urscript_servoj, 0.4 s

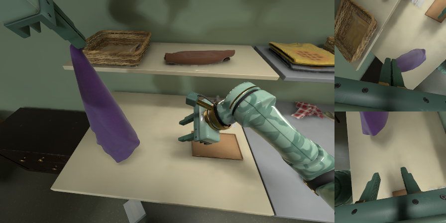R joints 52 28 -48 129 96 -107 17, 392 -18 1056, 21 57 -80, 97 1 26, 46. L joints 124 51 -66 124 149 -136 -124, 392 208 1322, 56 -2 -83, -78 -37 -51, 2. Torso joints 367. Base. Head 6 46. Camera 136 8 1405, 69 7 -72, 10 -99 0
servoj([0.9163, 0.4903, -0.8392, 2.2486, 1.6676, -1.8645, 0.2883]) # right
rq_move(148) # right
servoj([2.1603, 0.8887, -1.1571, 2.1677, 2.6044, -2.3654, -2.1598]) # left
rq_move(251) # left
set_torso([0.367])
set_base([0.000, 0.000, 0.0000])
set_head([0.1006, 0.8000])

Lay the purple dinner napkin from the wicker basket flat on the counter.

servoj([0.9111, 0.4850, -0.8365, 2.2456, 1.6614, -1.8568, 0.2826]) # right
servoj([2.1645, 0.8735, -1.1632, 2.1459, 2.6350, -2.4004, -2.3455]) # left
rq_move(254) # left
set_base([0.000, 0.000, -0.0003])
